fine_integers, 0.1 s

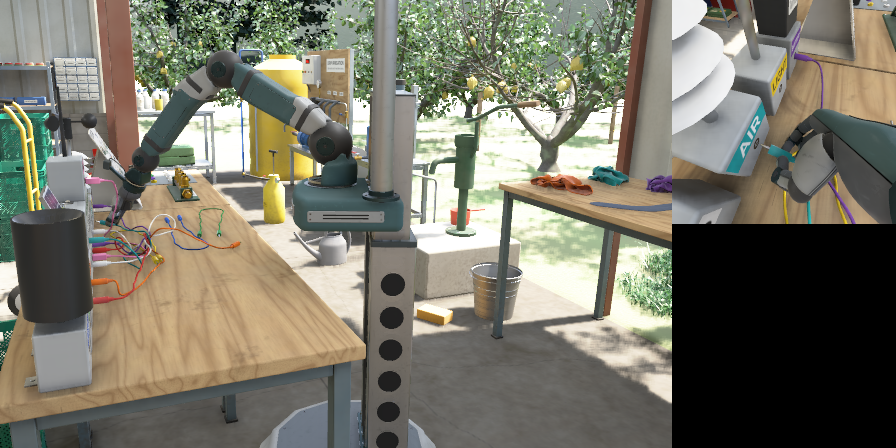R 711 -131 25, 40 50 -77, 26 -87 -42, 0, tips 17 37 106, 19 57 107, 6 45 63. Base. Camera 65 1558 482, -1 -97 -25, -100 1 1
71094,-13066,2517,-25571,-2156,-6398,0,1687,3694,10570,1868,5712,10725,614,4521,6323,0,0,0

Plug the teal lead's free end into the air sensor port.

71517,-12800,2304,-25584,-2420,-6394,0,2164,6390,8380,2470,3149,8651,615,4524,6314,-1,0,0
